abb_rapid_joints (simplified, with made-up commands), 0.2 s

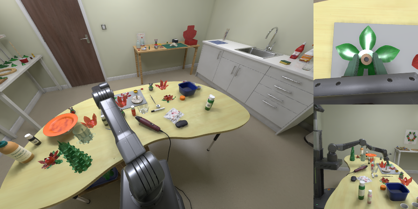R joints -24 85 18 -3 51 7, 879 283 29, 41 14 -90, 31 -95 0, 31. Torso joints 448. Base. Camera -84 -15 738, 73 -15 -66, -20 -98 0
MoveAbsJ [-24.0,84.8,18.0,-3.1,51.3,7.4], v10, fine, tool0;
g_MoveTo 31.0;
Set_torso [448.3];
Set_base [0.0,0.0,0.0];

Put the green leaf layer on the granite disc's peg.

MoveAbsJ [-24.0,84.9,17.9,-3.2,51.4,7.4], v10, fine, tool0;
g_MoveTo 28.0;
Set_base [-0.1,-0.2,0.0];
